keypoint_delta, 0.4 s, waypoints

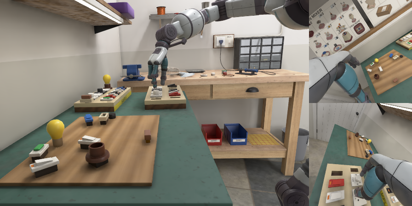R 13 158 1016, 0 100 0, -56 0 -83, 27, tips 22 25 153, 22 91 155, 9 55 91. L 4 -151 419, 0 100 0, 100 0 -7, 119, tips 22 14 152, 30 -130 154, 6 -130 154. Base. Camera 261, -1 24 97, 100 4 0

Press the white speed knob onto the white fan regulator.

R506513509503499505498499497t500499500i500500500m500500501 L500500500500499500500499500 B500500500
